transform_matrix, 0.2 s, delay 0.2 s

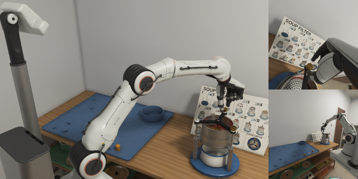R 825 -142 288, 0 0 -100, 100 1 0, 23, tips 21 35 176, 22 97 178, 9 62 106, -14 57 93, -31 56 84. Base. Camera -442 -795 1036, 63 65 -42, 71 -71 -4
matrix: -0.007 1.000 0.004 0.825 1.000 0.007 -0.004 -0.142 -0.004 0.004 -1.000 0.288; gripper: 0.023; thumb: 0.021 0.035 0.176; index: 0.022 0.097 0.178; middle: 0.009 0.062 0.106; ring: -0.014 0.057 0.093; little: -0.031 0.056 0.084
base: 0.000 0.000 0.000

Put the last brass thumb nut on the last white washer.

matrix: -0.007 1.000 0.003 0.825 1.000 0.007 -0.004 -0.141 -0.004 0.003 -1.000 0.301; index: 0.021 0.097 0.178; middle: 0.009 0.062 0.105; little: -0.030 0.056 0.084
